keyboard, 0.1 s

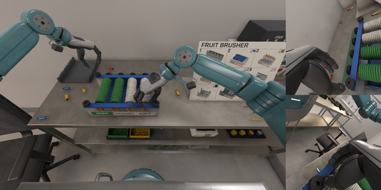R 17 384 269, -11 99 -3, -95 -12 -29, 29, tips 17 28 123, 23 72 125, 6 72 125. L -245 324 458, 0 100 1, -71 1 -70, 36, tips 15 -21 124, 24 -72 125, 7 -72 125. Base. Head 0 52. Camera 1358, 0 78 62, 100 0 0

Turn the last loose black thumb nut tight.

R> d7 z5 thumb 0 -1 0
